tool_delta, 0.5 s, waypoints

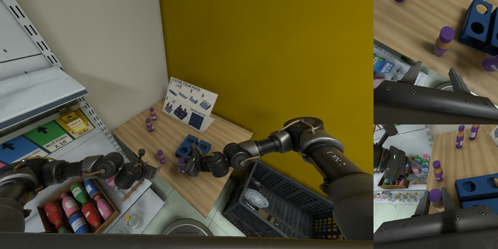R -30 580 289, -71 61 35, 45 0 89, 28. L -188 651 299, 18 81 55, 93 4 -36, 68. Base. Head 1 47. Camera 732, 0 73 68, 100 0 0

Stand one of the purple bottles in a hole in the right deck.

R493622441450497539472 L500500500 B500500500
